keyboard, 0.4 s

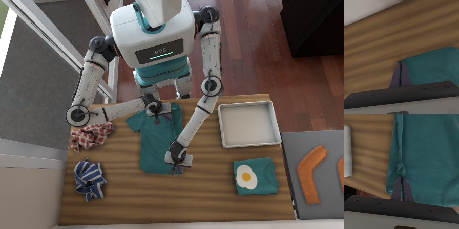R -91 1046 313, 28 96 -1, -96 28 -4, 5. L -34 1063 18, -1 95 -31, -98 5 17, 4. Base. Camera 1899, -7 95 30, 100 7 0

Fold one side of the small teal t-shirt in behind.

R> a21 f19 s2 i1 l3 z2 L> a6 f5 l1 x3
